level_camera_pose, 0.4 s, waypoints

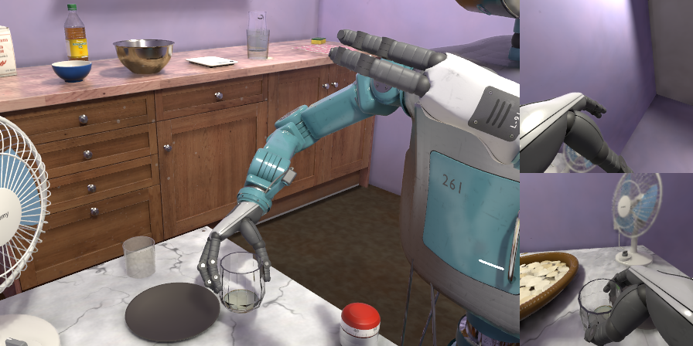R -27 475 713, 24 72 -65, -94 0 -35, 68, tips 15 5 124, 21 87 126, 4 88 125. L 126 77 482, -48 -9 87, 81 34 48, 96, tips 15 12 123, 21 -106 124, 4 -106 125. Camera 561, 0 37 93, 100 -1 0
R493619428524572435406500465068t500500500i500500500m500500500 L531519371452491587581534548096t500500500i500500500m500500500

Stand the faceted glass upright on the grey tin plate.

R473619432513572432402500481053t501517499i500490500m500493500
